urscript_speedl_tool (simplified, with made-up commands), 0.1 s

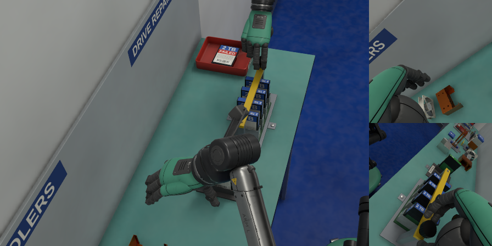R 136 896 979, 1 100 0, -29 0 -96, 36, tips 15 21 125, 24 72 125, 6 72 126, -10 41 66, -22 39 60. L -71 772 474, 0 100 0, 95 0 -32, 96, tips 15 12 123, 21 -106 124, 4 -106 125, -13 -107 122, -28 -104 102. Camera 1044, -7 76 65, 100 9 0

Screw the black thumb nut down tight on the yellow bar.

right: speedl(in_tool([0.001, -0.004, -0.001, 0.02, -0.01, -2.08]), a=5)
right: rq_move(159)
right: set_thumb([0.000, 0.000, 0.000])
right: set_index([0.000, 0.000, 0.000])
right: set_middle([0.000, 0.000, 0.000])
right: set_ring([0.000, 0.000, 0.000])
right: set_little([0.000, 0.000, 0.000])
left: speedl(in_tool([0.000, 0.000, 0.000, 0.00, 0.00, 0.00]), a=5)
left: rq_move(0)
left: set_thumb([0.000, 0.000, 0.000])
left: set_index([0.000, 0.000, 0.000])
left: set_middle([0.000, 0.000, 0.000])
left: set_ring([0.000, 0.000, 0.000])
left: set_little([0.000, 0.000, 0.000])
